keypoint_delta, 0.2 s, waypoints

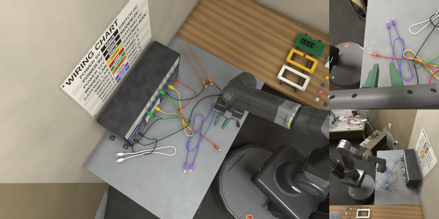R 223 950 233, -19 89 -41, -91 -1 41, 23. Base. Camera 1878, -1 95 30, 100 1 0

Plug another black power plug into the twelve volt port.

R528525517529503505523503485 B500500500
